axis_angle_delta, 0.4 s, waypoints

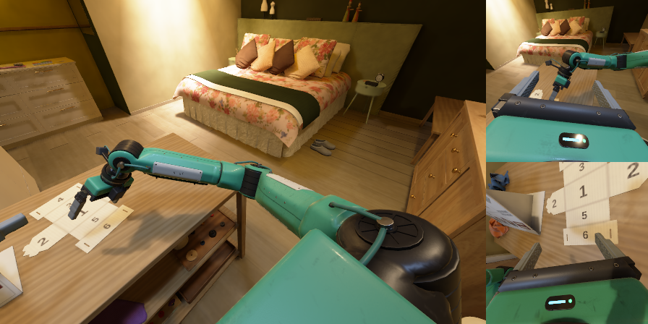R 664 70 119, 23 63 -74, 46 -74 -49, 110. L 517 145 336, 50 -84 -19, -86 -45 -25, 110. Base. Camera 121 -53 575, 59 -49 -64, -64 -77 0

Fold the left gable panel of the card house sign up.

right position: 1.5 3.5 -2.3; rotation: -0.87 -0.46 -0.19 15.1
left position: 0.0 0.0 0.0; rotation: 0.53 -0.72 -0.45 0.1
base: 0.0 0.0 0.0
